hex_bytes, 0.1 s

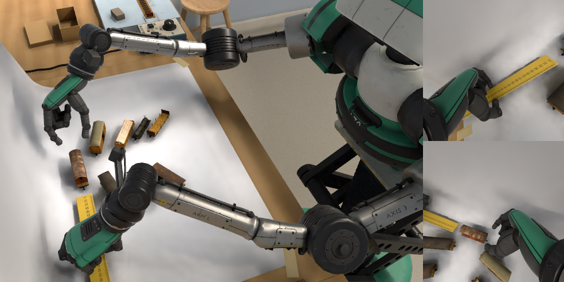R -308 650 638, 16 90 -40, -94 1 -35, 26, tips 15 18 124, 15 75 125, 6 43 74, -10 40 66, -22 39 60. L -214 708 378, 0 100 3, 94 -1 34, 18, tips 17 -24 107, 17 -68 108, 6 -45 64, -10 -41 58, -22 -41 52. Camera 723, 0 72 69, 100 -1 0

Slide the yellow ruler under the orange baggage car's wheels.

7FF805805800800800BAC800800800800800800800800800800800800800800800802805806800800800F96800800800800800800800800800800800800800800800
